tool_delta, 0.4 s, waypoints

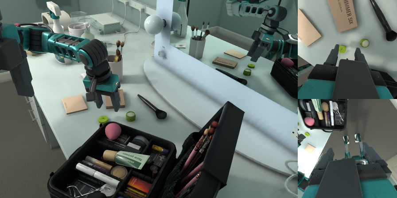R -226 242 317, 0 100 0, -20 0 -98, 94. L -118 475 644, 10 97 22, 95 -3 -30, 52. Camera 537, 2 57 82, 100 -3 0

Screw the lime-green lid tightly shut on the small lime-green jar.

R500500500 L486486510509479447500
